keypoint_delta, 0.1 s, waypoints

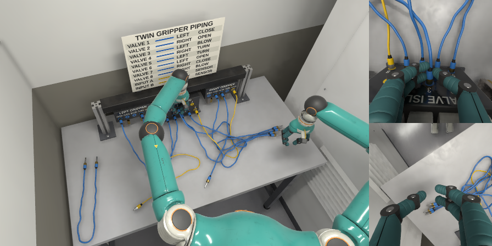R 467 925 564, 0 100 -1, -99 0 15, 15, tips 0 -16 146, 12 16 146, -12 16 147. L -5 1028 799, -1 100 0, -93 -1 -35, 6, tips 0 12 146, 12 -9 147, -12 -13 147. Base. Camera 1128, 2 82 58, 100 -2 0

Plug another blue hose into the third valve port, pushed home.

R501501501503500499494500501t500500500i500500501m500500500 L499501502505500502495500498t500472483i500521489m500523489 B500500500
